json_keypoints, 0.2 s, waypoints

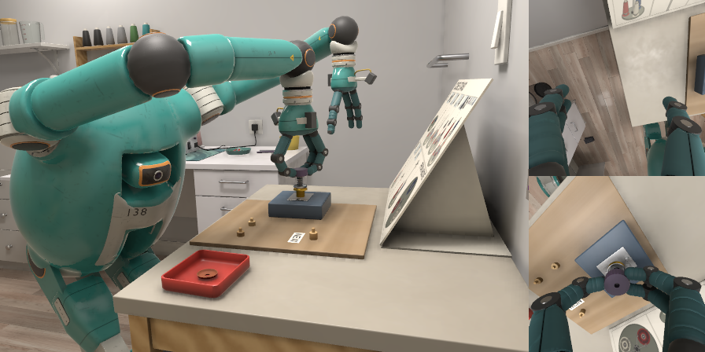R 474 110 84, 0 1 -100, 30 95 1, 22, tips 0 -21 129, 12 17 130, -12 17 130. L 444 393 161, 0 0 -100, 0 -100 0, 126, tips 0 75 145, 12 -74 147, -12 -74 147. Camera 918 -644 266, -57 80 -20, 82 57 -4
{"right": {"points": [474.3, 109.4, 203.5, 468.1, 90.5, 83.4, 480.6, 130.1, 83.7], "thumb": [0.0, -21.3, 128.9], "index": [11.5, 17.1, 130.4], "middle": [-11.5, 17.5, 130.5]}, "left": {"points": [444.0, 392.9, 281.0, 444.2, 319.7, 161.1, 444.1, 465.8, 160.9], "thumb": [0.0, 75.1, 145.4], "index": [11.5, -74.1, 146.5], "middle": [-11.5, -74.1, 146.5]}}

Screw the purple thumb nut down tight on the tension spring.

{"right": {"points": [474.8, 109.2, 203.5, 464.4, 101.2, 83.5, 484.3, 119.5, 83.6], "thumb": [0.0, -15.8, 126.7], "index": [11.5, 11.7, 128.2], "middle": [-11.5, 12.2, 128.4]}, "left": {"points": [444.0, 392.8, 280.5, 444.1, 319.7, 160.6, 444.0, 465.8, 160.5]}}
